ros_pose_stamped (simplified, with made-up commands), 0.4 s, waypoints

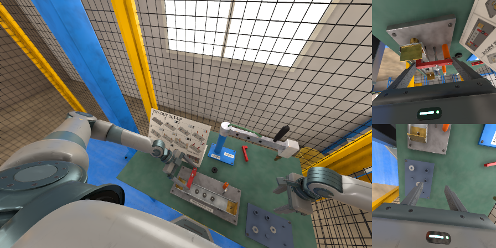R 407 -304 1012, 0 1 -100, 100 -1 0, 72. L 378 109 946, -1 -71 -70, 100 -1 0, 118. Base. Camera 129 31 1668, 63 26 -73, 39 -92 0
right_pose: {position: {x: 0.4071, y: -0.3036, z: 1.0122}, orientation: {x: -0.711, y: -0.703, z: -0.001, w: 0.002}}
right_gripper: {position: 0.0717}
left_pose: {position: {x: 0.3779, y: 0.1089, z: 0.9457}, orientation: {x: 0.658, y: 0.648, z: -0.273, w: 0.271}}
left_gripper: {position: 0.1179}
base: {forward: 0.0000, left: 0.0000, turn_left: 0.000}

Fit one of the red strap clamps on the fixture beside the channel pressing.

right_pose: {position: {x: 0.4071, y: -0.3036, z: 1.0122}, orientation: {x: -0.711, y: -0.703, z: -0.002, w: 0.002}}
left_pose: {position: {x: 0.3772, y: 0.1083, z: 0.9404}, orientation: {x: 0.657, y: 0.648, z: -0.273, w: 0.271}}
left_gripper: {position: 0.1079}
